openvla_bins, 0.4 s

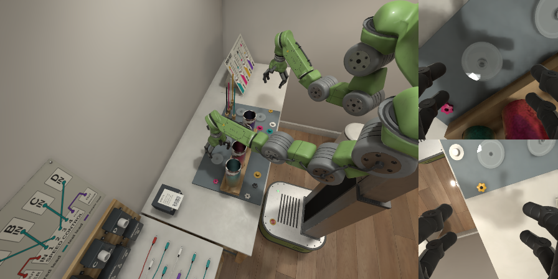R 392 -347 1148, 8 58 81, -79 -46 40, 77, tips 19 -47 146, 18 46 146, -18 46 146, -18 -47 147. L 49 59 1078, 9 59 80, 87 -45 23, 93, tips 19 54 146, 18 -55 147, -18 -55 147, -18 54 146. Base. Camera 1022, -8 -58 -81

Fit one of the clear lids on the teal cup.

128 128 128 128 128 128 157 128 128 128 128 128 128 128 128 128 128 128 128 127 154 154 128 128 127 189 128 128 128 128 128 128 128 128 128 128 128 128 128 128 128
